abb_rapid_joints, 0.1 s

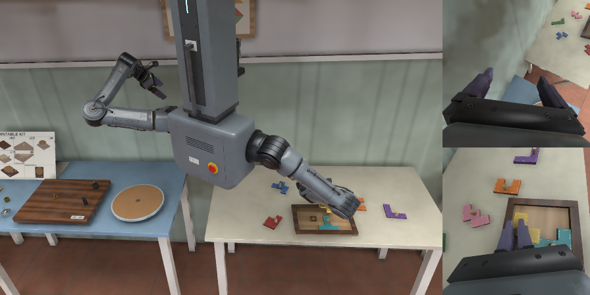R joints 22 54 -72 106 22 -77 -89, 452 -358 88, 53 -47 -71, -67 -74 0, 12. L joints 77 137 -41 125 -72 43 -121, 241 522 600, 61 -19 -77, -60 -75 -29, 94. Torso joints 772. Base. Camera -918 -750 1333, 66 51 -55, 58 -81 -6
T_ROB_R: MoveAbsJ [21.7,54.1,-71.6,105.7,22.5,-77.0,-88.7], vmax, fine, tool0;
T_ROB_R: g_MoveTo 12.3;
T_ROB_L: MoveAbsJ [76.8,137.2,-41.1,124.8,-71.8,43.4,-120.8], vmax, fine, tool0;
T_ROB_L: g_MoveTo 94.0;
Set_torso [771.9];
Set_base [0.0,0.0,0.0];

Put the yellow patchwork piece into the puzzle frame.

T_ROB_R: MoveAbsJ [28.9,52.3,-83.4,106.5,27.2,-79.9,-88.4], vmax, fine, tool0;
T_ROB_R: g_MoveTo 0.0;
T_ROB_L: MoveAbsJ [76.9,137.2,-41.1,124.8,-71.8,43.5,-120.8], vmax, fine, tool0;
